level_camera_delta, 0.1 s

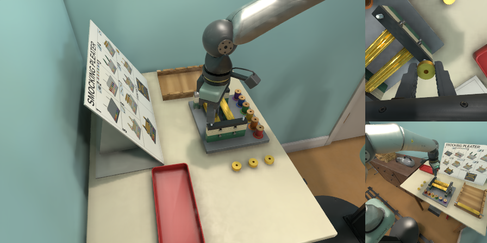R 77 486 510, 0 100 0, -40 0 -92, 24. Camera 612, -1 71 71, 100 1 0

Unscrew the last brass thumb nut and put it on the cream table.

R503489487500545500476
